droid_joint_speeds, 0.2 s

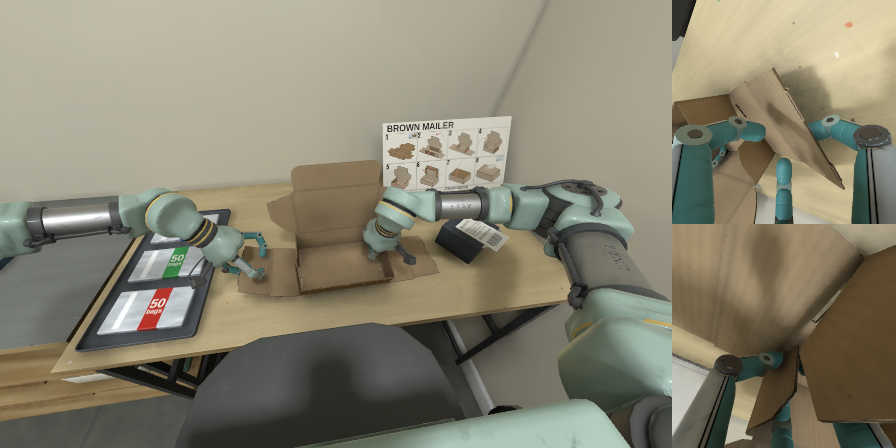R joints 81 43 -95 119 -148 95 140, 492 -175 14, 32 2 -95, -4 100 0, 2, tips 0 -10 143, 0 4 143, -13 3 146. L joints 98 50 -115 113 -88 53 129, 451 141 45, 1 -50 -87, -1 87 -50, 44, tips 0 30 132, 26 -15 133, -26 -15 133. Torso joints 295. Base. Camera 103 -11 532, 69 -9 -72, -13 -99 0

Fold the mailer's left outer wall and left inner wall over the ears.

[0.00, 0.00, 0.00, 0.00, 0.00, 0.00, 0.00, 1.00, 0.000, 0.000, 0.000, 0.000, 0.000, 0.000, 0.000, 0.000, 0.000, 0.00, 0.00, 0.00, -0.01, 0.00, 0.01, 0.00, 0.69, 0.000, 0.000, 0.000, 0.000, 0.000, 0.000, 0.000, 0.000, 0.000, 0.000, 0.000, 0.000, 0.00]
